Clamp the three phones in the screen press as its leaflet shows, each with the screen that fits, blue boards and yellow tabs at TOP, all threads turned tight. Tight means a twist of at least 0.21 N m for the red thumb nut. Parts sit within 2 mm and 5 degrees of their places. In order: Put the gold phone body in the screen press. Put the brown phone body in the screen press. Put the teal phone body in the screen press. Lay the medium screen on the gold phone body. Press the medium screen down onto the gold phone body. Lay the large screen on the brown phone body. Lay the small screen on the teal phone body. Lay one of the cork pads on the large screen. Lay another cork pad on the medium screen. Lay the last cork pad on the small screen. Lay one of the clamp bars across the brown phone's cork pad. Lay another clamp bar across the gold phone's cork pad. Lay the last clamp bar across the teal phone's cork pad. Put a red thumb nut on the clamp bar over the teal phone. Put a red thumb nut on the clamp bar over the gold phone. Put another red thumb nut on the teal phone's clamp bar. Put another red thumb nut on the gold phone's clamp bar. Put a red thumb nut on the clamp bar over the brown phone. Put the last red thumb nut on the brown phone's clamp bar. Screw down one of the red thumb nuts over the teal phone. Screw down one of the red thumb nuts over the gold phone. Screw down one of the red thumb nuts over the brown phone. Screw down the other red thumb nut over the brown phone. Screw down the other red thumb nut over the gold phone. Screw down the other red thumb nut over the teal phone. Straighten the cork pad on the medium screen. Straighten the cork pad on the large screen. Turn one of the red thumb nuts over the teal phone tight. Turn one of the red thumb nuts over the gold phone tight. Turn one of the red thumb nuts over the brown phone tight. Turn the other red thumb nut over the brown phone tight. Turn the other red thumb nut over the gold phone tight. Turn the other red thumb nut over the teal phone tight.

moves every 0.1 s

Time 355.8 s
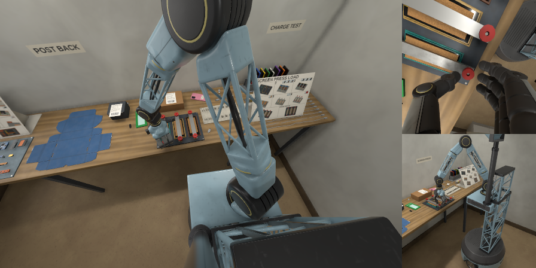C558 R443685352500600499553499415038t500469676i530529678m500529678r470529678e503521324

R499510500t500505499i500498500m500498500r500498500
R500506500t500502500i500499500m500499500r500499500
Rt500504500i500496500m500495500r500496500
R500500500t500504500i500495500m500495500r500495500
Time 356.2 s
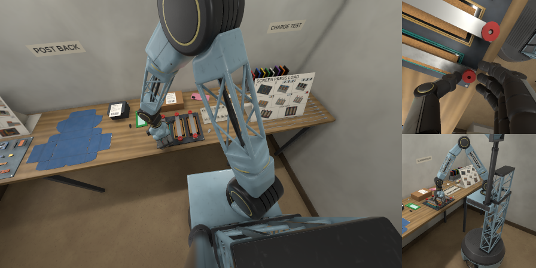C558 R443688352500600500553499415032t500472676i530527678m500528678r470528678e502522325

Rm500495500r500495500
Rt500506498i500498499m500497499r500497499
R501500500500503500500t500510496i500497498m500495498r500496498
R500500499500522500500t500513495i500495498m500494497r500495498e492498490
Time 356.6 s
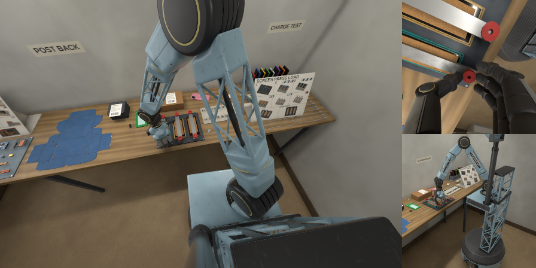C558 R442688352500600500551500414026t500475675i530523677m500524678r470522677e501522325

R500500499500542500500t500514496m500493498
R500500499500552500500t500514495i500496499m500492498r500496499
R500499498500554500500
R499500497500555500500i500497500m500490498r500497500e483498478
